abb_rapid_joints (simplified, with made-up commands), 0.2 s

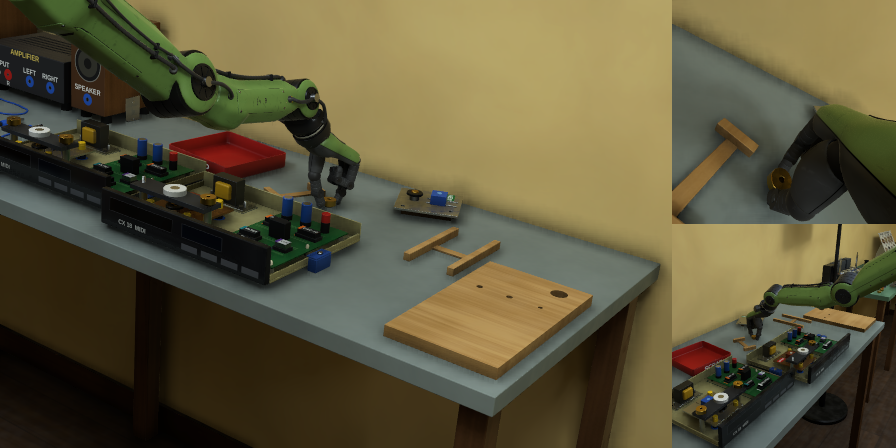R joints 43 22 36 -47 27, 658 -439 3, 0 0 -100, 80 -60 0, 10, tips 16 30 124, 16 64 125, 6 45 62, -11 43 56. Torso joints 749. Base. Camera -1130 -915 682, 90 23 -37, 28 -96 8
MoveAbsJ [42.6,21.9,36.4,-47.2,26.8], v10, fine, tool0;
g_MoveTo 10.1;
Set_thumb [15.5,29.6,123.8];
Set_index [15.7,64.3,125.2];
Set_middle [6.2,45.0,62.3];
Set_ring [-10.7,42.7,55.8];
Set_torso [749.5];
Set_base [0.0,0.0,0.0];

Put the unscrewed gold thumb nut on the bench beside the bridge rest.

MoveAbsJ [42.5,21.9,36.7,-47.5,26.9], v10, fine, tool0;
g_MoveTo 9.9;
Set_thumb [15.5,28.1,123.8];
Set_index [15.7,64.4,125.2];
Set_ring [-10.8,42.8,55.8];
